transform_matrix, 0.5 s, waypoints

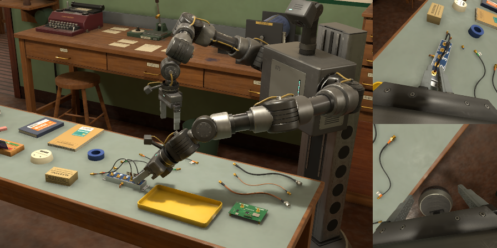R 576 -122 82, 0 0 -100, 0 -100 0, 110. L 818 163 36, 53 -49 -69, -68 -74 0, 15. Camera 1331 1505 849, -42 -82 -40, -89 45 2
right matrix: 1.000 -0.001 0.000 0.576 -0.001 -1.000 -0.001 -0.122 0.000 0.001 -1.000 0.082; gripper: 0.110
left matrix: 0.507 -0.677 0.534 0.818 -0.464 -0.736 -0.492 0.163 0.726 0.001 -0.687 0.036; gripper: 0.015

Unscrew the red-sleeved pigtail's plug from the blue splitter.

right matrix: 1.000 -0.001 0.000 0.576 -0.001 -1.000 0.000 -0.123 0.000 0.000 -1.000 0.082
left matrix: 0.369 -0.841 0.396 0.818 -0.572 -0.541 -0.616 0.163 0.732 0.001 -0.681 0.037; gripper: 0.003
